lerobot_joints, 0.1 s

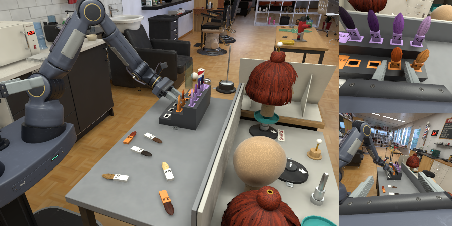R joints 40 -13 26 126 76 79 47, 342 -88 358, 29 95 -7, 93 -27 24, 110. L joints 14 29 -39 107 108 43 41, 517 479 86, 85 0 -53, 0 -100 0, 42. Torso joints 467. Base. Camera 836 -460 559, -32 82 -48, 93 36 -2
{"right_j1.pos": 39.6, "right_j2.pos": -12.6, "right_j3.pos": 26.4, "right_j4.pos": 126.2, "right_j5.pos": 75.8, "right_j6.pos": 78.5, "right_j7.pos": 47.4, "right_grip.pos": 100, "left_j1.pos": 14.0, "left_j2.pos": 28.8, "left_j3.pos": -38.7, "left_j4.pos": 107.4, "left_j5.pos": 107.8, "left_j6.pos": 42.9, "left_j7.pos": 41.1, "left_grip.pos": 38, "t1.pos": 467.0, "forward.pos": 0.0, "left.pos": 0.0, "turn_left.pos": 0.0}

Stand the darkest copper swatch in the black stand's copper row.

{"right_j1.pos": 39.7, "right_j2.pos": -12.6, "right_j3.pos": 26.4, "right_j4.pos": 126.2, "right_j5.pos": 75.8, "right_j6.pos": 78.6, "right_j7.pos": 47.4, "right_grip.pos": 100, "left_j1.pos": 13.2, "left_j2.pos": 27.6, "left_j3.pos": -39.2, "left_j4.pos": 107.7, "left_j5.pos": 105.2, "left_j6.pos": 41.5, "left_j7.pos": 42.5, "left_grip.pos": 38, "t1.pos": 467.1, "forward.pos": 0.0, "left.pos": 0.2, "turn_left.pos": 0.0}
